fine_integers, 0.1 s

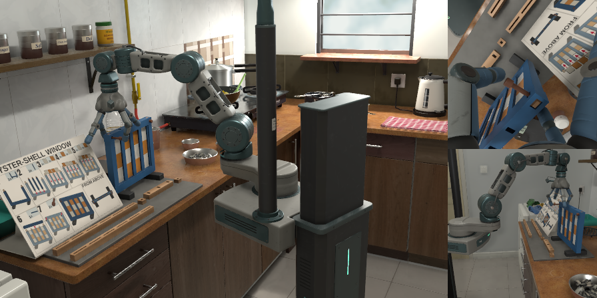R 582 275 1074, 0 0 -100, 96 28 0, 76, tips 0 -48 157, 124 0 138, 0 47 157, -124 0 138. Base. Camera -974 1100 1548, 72 -62 -30, -66 -75 -4
58176,27494,107413,18826,25123,-14,7586,0,-4764,15735,12379,0,13836,0,4721,15704,-12400,0,13816,0,0,0

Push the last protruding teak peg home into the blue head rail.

58041,27521,107499,18935,25041,-16,6706,0,-4264,15735,12383,0,13782,0,4321,15704,-12402,0,13832,3,0,2
